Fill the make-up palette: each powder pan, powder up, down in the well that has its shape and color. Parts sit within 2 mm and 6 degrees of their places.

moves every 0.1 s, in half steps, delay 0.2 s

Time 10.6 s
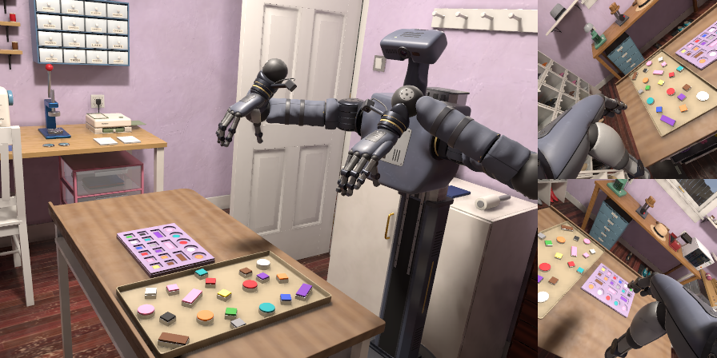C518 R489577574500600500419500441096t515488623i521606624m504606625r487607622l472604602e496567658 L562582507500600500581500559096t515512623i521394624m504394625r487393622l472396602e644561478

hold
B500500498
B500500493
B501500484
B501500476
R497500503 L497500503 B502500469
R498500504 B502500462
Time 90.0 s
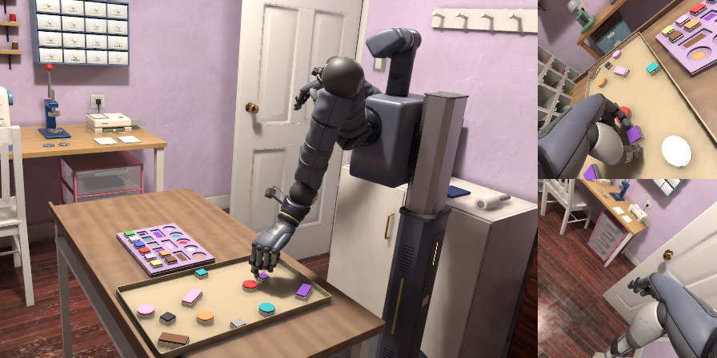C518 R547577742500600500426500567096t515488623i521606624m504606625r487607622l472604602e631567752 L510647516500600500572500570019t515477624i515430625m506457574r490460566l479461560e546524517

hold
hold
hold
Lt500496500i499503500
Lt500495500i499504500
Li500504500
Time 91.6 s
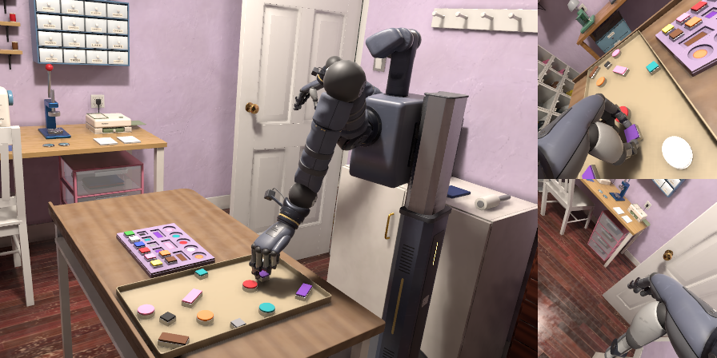C518 R547577741500600500426500567096t515488623i521606624m504606625r487607622l472604602e631567752 L510646516500600500572500570011t515471624i516435625m507456570r490460562l479461556e548522518

L433472522502504499500m500500497r500500497l500500498
L414478528502504499500
L406486531500506500500m500500497r500499497l500499498
L406490534500506500500
L406490534500506500500
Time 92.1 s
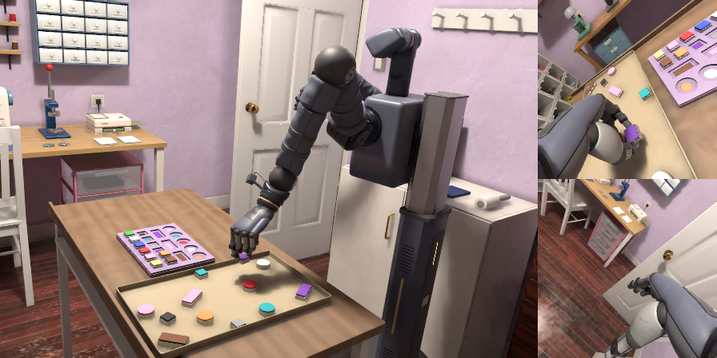C518 R547577742500600500426500567096t515488623i521606624m504606625r487607622l472604602e631567752 L494639521500600500573500568011t515471624i516435625m507456566r490460559l479460553e541517523

L406492534498506501500m500499498r500499499l500499499e444508526
L405496533500506503500e445514525
L406498531501506502500e448518522
L406500531500506500500r499499499l500499499e452524517
L406502531500504500500e453532513
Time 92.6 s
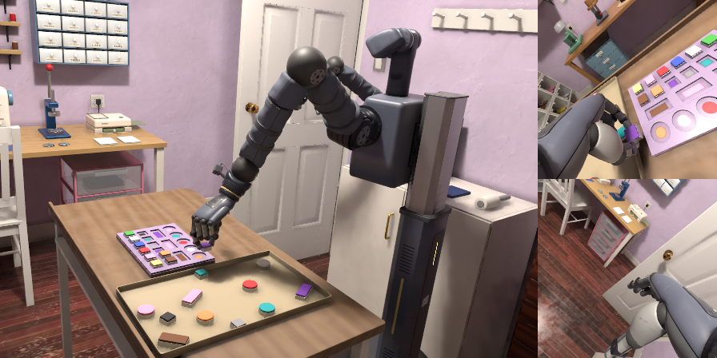C518 R547577742500600500426500567096t515488623i521606624m504606625r487607622l472604602e631567752 L469637530500600500577500564011t515471624i516435625m507455563r490458557l478459552e526519530

L405504533501504502500e455538512
L409508532500506503500
L424512527
L443516519500504500500
L469516510
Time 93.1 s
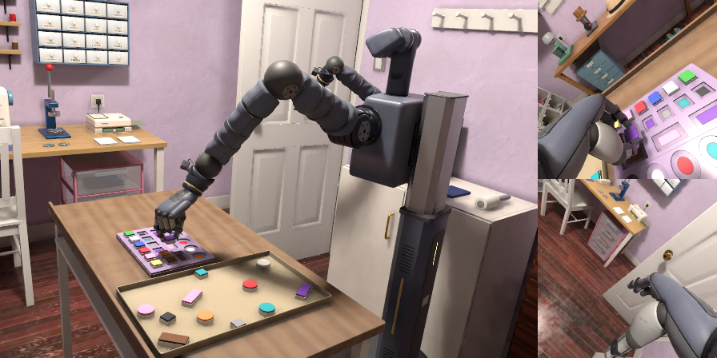C518 R547577742500600500426500567096t515488623i521606624m504606625r487607622l472604602e631567752 L444639539500600500580500560011t515471624i516435625m507455563r490458556l478458551e513528534

L491514502
L500510500
L500506500
hold
hold
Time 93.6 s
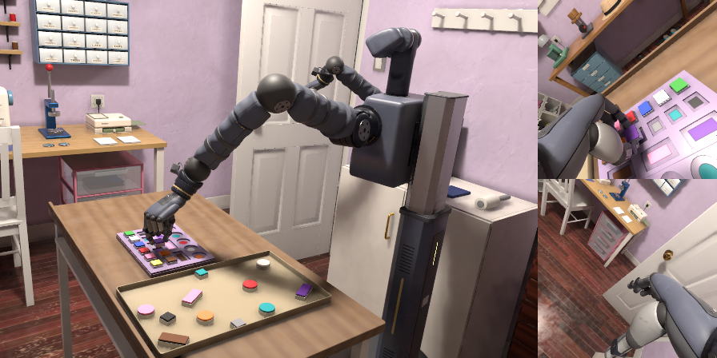C518 R548577742500600500426500567096t515488623i521606624m504606625r487607622l472604602e631567752 L438643541501600500581500559011t515471624i516435625m507455563r490458556l478458551e509536533

L503500500
hold
L500500500
L500508500
L502516499
L502516499
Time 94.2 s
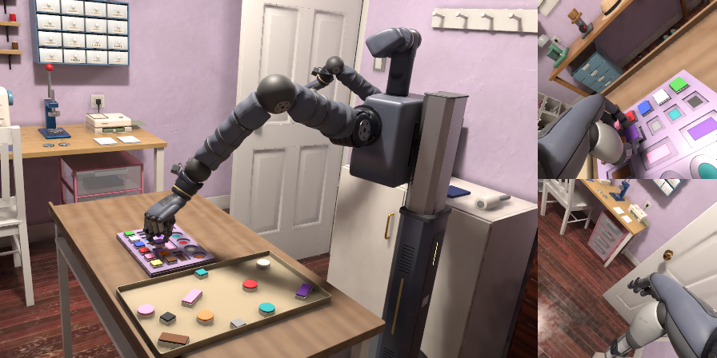C518 R548577742500600500426500567096t515488623i521606624m504606625r487607622l472604602e631567752 L438643541500600500581500559011t515471624i516435625m507455563r490458556l478458551e509537533

L502510499
L500508500
L501510502
hold
L500502500
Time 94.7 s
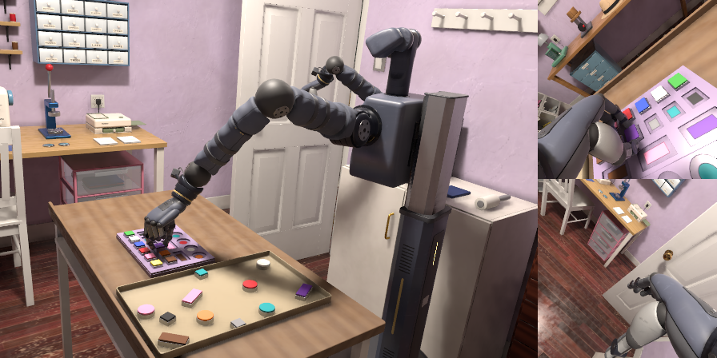C518 R547577742500600500426500567096t515488623i521606624m504606625r487607622l472604602e631567752 L438646541500600500581500559011t515471624i516435625m507455563r490458556l478458551e509540532

hold
hold
L500500500t501495499i501505499
Lt501500500i500501500
L500498500t500502500i500499500
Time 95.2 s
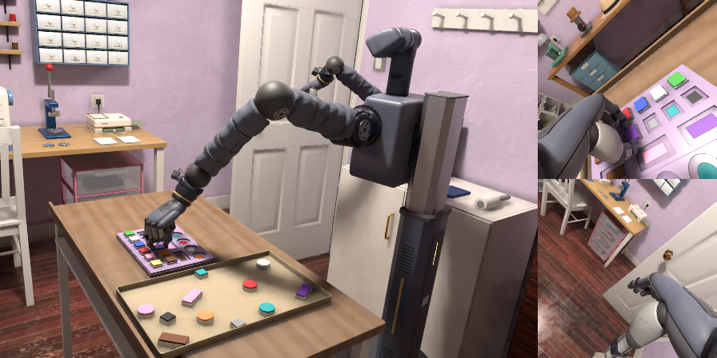C518 R548577742500600500426500567096t515488623i521606624m504606625r487607622l472604602e631567752 L438647541500600500581500559011t515472624i515435625m507455563r490458556l478458551e509541532

L503496500t500502500i500498500
L503492500i500498500
L500486500
L500474500
L503466497m500501503r500501502l500501502
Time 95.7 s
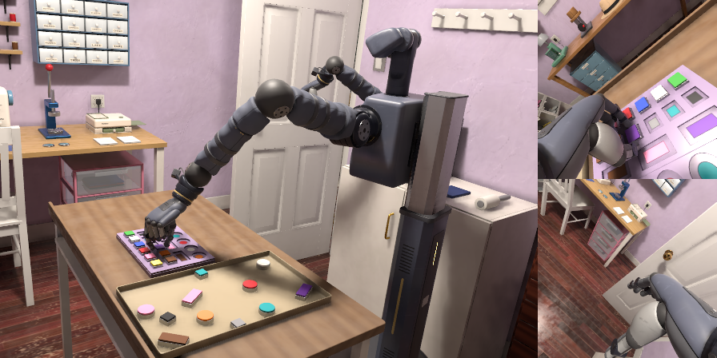C518 R547577742500600500426500567096t515488623i521606624m504606625r487607622l472604602e631567752 L438646541500600500581500559015t515474624i515433625m507455563r490458556l478458551e509539532

L518468477t500501500i500499500m500501507r500501503l500501503
L535476455500498500500m500502507r500502507l500501504e520450509
L553484432t500501500m500500506l501502505e527452504
L563490419500498500500i500499500m500500502r500500504l501502504e535460495
L568492412500496500500m500500502r500500502l501500502
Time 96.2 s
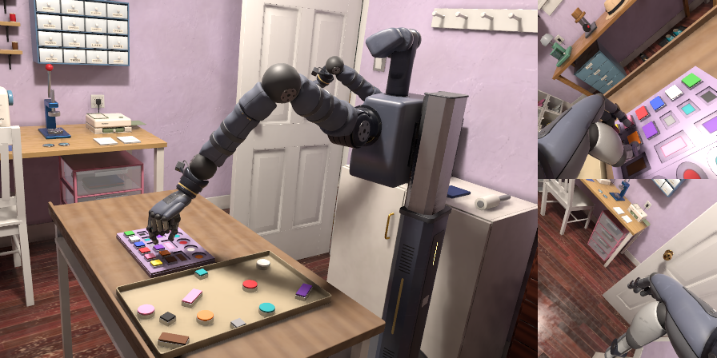C518 R547577742500600500426500567096t515488623i521606624m504606625r487607622l472604602e631567752 L443639534500600500581500559016t515475624i515431625m507457570r490460561l478459554e512530534

L568494412m499500502r500500502l500500502
L569498414500498500500r500500502
L569500414500498500500m500499502r500500502
L568500412l501500501
L568500412499496498500
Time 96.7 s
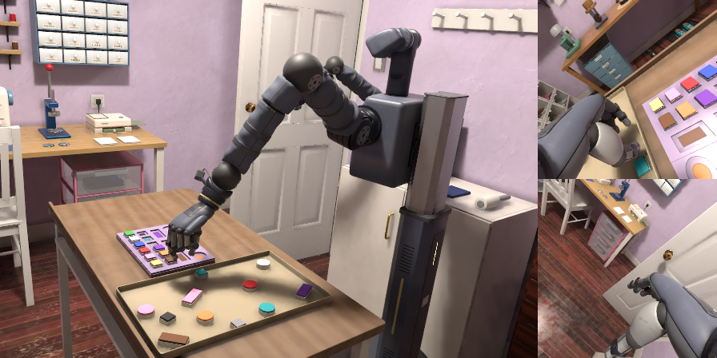C518 R547577742500600500426500567096t515488623i521606624m504606625r487607622l472604602e631567752 L461637511500600500579500561016t515475624i516430625m506457573r490460565l478460559e524523529

L569502411
L568504412
L569504414500498500500
L569506414500496500500
L569510414
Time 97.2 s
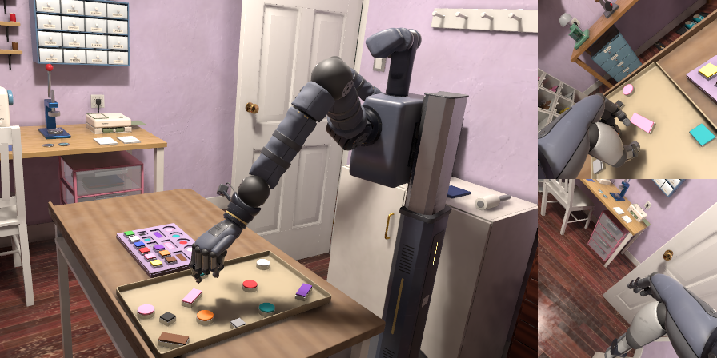C518 R547577742500600500426500567096t515488623i521606624m504606625r487607622l472604602e631567752 L480638487500600500578500563017t515475624i516430625m507456574r490460566l479460559e540524519

L566514416499498498500
L554518431499498498500
L540522448
L521520472
L505516491
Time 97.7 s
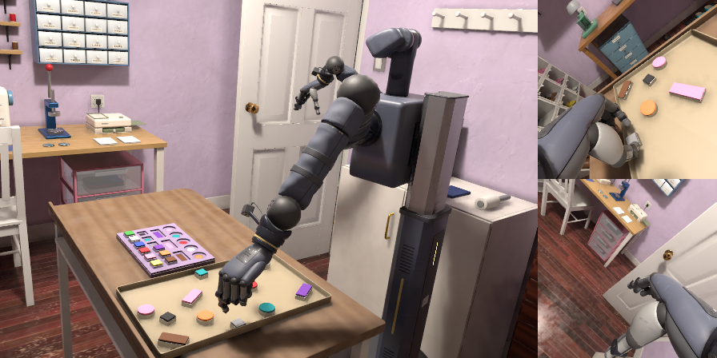C518 R548577741500600500426500567096t515488623i521606624m504606625r487607622l472604602e631567752 L496642466500600500577500564017t515475624i516430625m507456574r490460566l479460559e554531512

hold
L498502501
hold
hold
L500514500t500503500i500498500
L500526500500498500500
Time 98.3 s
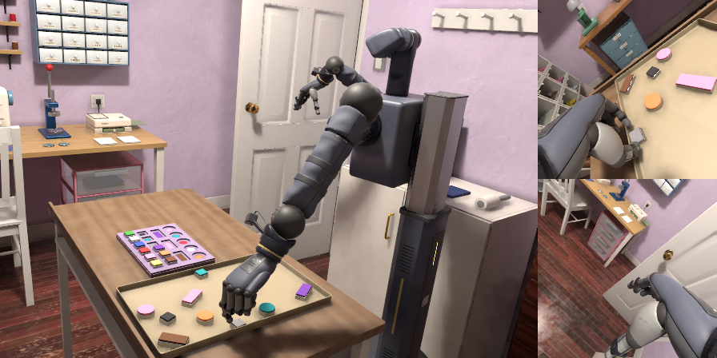C518 R547577742500600500426500567096t515488623i521606624m504606625r487607622l472604602e631567752 L498645464500600500576500565017t515475624i516430625m507456574r490460566l479460559e556535510

L500522500
L502512499
hold
L501502502
hold
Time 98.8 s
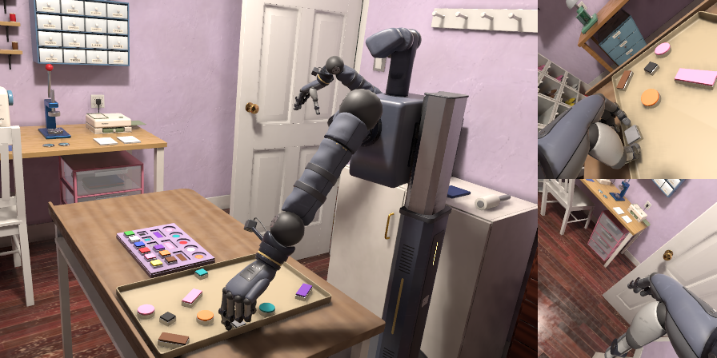C518 R547577741500600500426500567096t515488623i521606624m504606625r487607622l472604602e631567752 L498649463500600500576500565021t515478624i516428625m507456574r490460566l479460559e557539508

L500500500
Lt500496500i499504500
Li499505500
Lt500496500i500505500
Lt500496500i500506500
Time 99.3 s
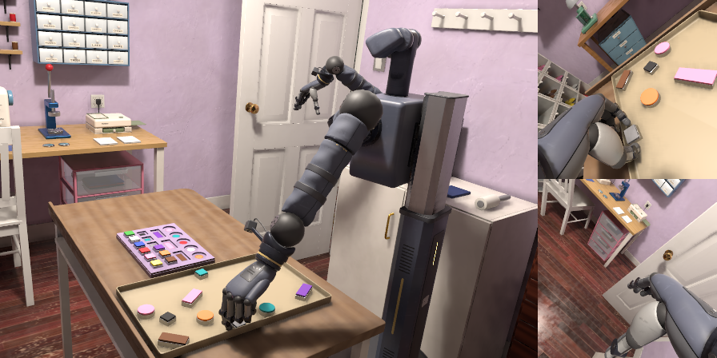C518 R547577741500600500426500567096t515488623i521606624m504606625r487607622l472604602e631567752 L498649463500600500576500565018t515476624i515430625m507456574r490460566l479460559e557539508

Li501506500
Lt500500501i500501500
Lt500497499i501504498
Lt501492498i501508497m500500497r500500497l500500498
L500498500t501489497i502511497
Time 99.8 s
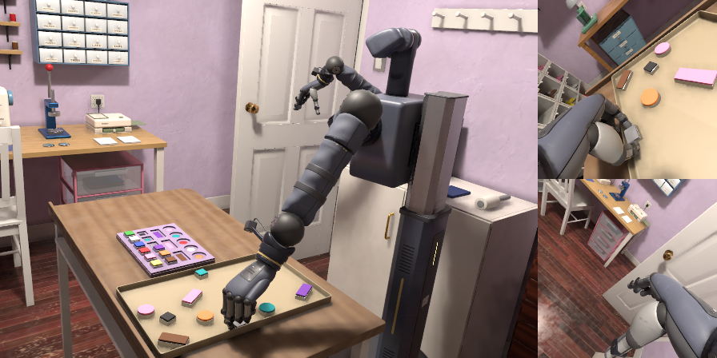C518 R547577742500600500426500567096t515488623i521606624m504606625r487607622l472604602e631567752 L498649463500600500576500565014t515474625i515435626m507456574r490460566l479460559e557539508

L500484500m500500497r500500497l501500497
L498468504t501489497m500500497r500500497
L485464520i501510497m500500497l501499498
L469466541501502502500m500500497r500500497l500500498
L450474565
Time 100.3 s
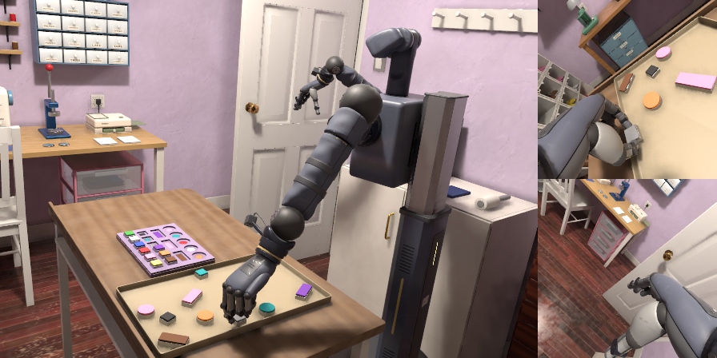C518 R547577741500600500426500567096t515488623i521606624m504606625r487607622l472604602e631567752 L498645464500600500576500565011t515472624i516436625m507456570r490460562l479460556e556536509

L438480578500502500500m500500497r500499497l500500498e448462528
L433486585e438468531
L433490585500502500500m500500497r500499497l500499498e439476530
L433492585500504500500e440480532
L436492585m500499497r500499498l500499498e440484534
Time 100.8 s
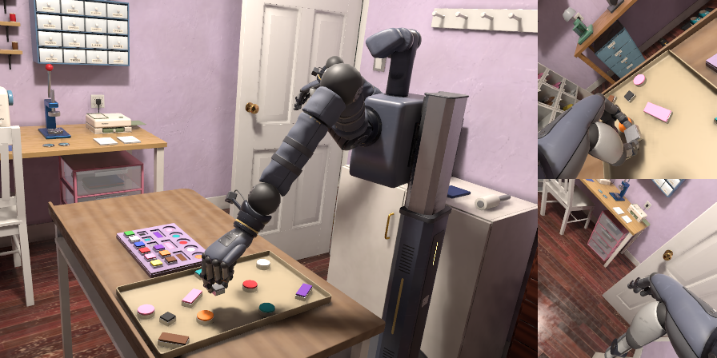C518 R547577742500600500426500567096t515488623i521606624m504606625r487607622l472604602e631567752 L483639483500600500577500564011t515472624i516436625m507456566r490459558l479460553e545526516

L434494586501502502500e441488536
L433496585501502502500
L433498585500504500500r500498499
L434500586
L434500586501502502500
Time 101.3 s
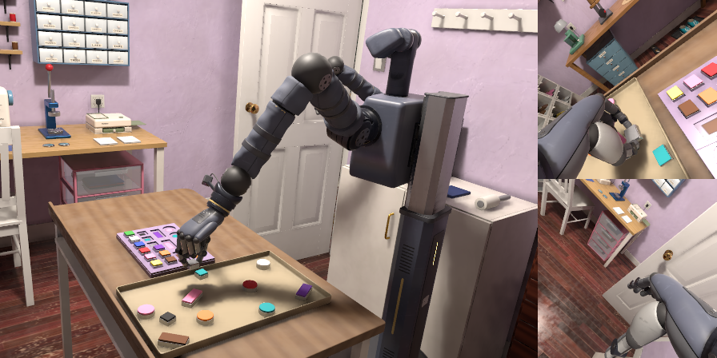C518 R547577742500600500426500567096t515488623i521606624m504606625r487607622l472604602e631567752 L465637507500600500579500562012t515472624i516436625m507455563r490458556l478459551e529522526

L433500585501502502500
L433500585e455516527
L433502585500504500500
L433506585
L434508584501504502500
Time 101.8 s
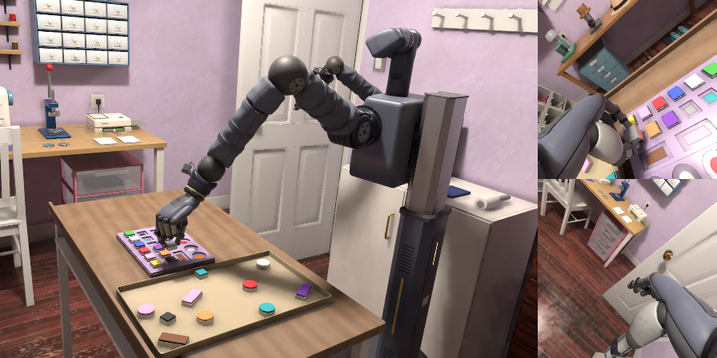C518 R547577741500600500426500567096t515488623i521606624m504606625r487607622l472604602e631567752 L447638530500600500580500560012t515472624i516436625m507455562r490457555l478459551e515525534

L444510570
L458512553
L477514529e486534499
L492514509
L500512500
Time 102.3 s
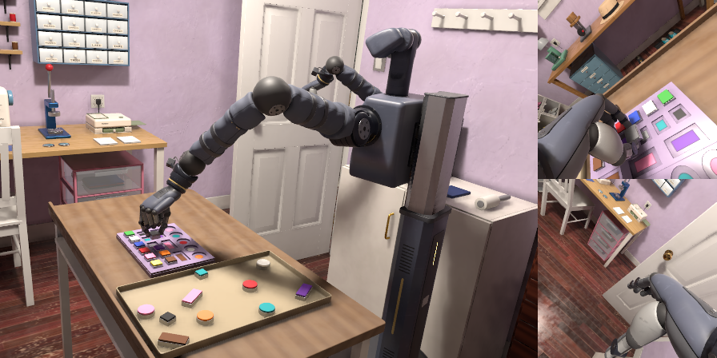C518 R547577742500600500426500567096t515488623i521606624m504606625r487607622l472604602e631567752 L432641549500600500581500559012t515472624i516436625m507455562r490457555l478459551e506540535

L500506500
L500502500
hold
hold
hold
L500508500
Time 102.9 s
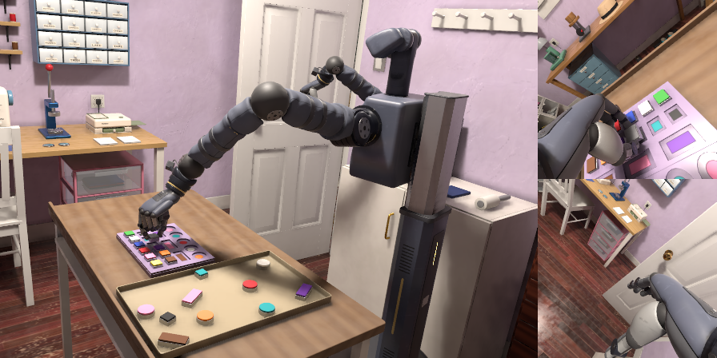C518 R547577742500600500426500567096t515488623i521606624m504606625r487607622l472604602e631567752 L432643549500600500581500558012t515472624i516436625m507455562r490457555l478459551e506541534

L499514498500498500500
L499516498
L500512500
L501508502
L500508500
L500506500
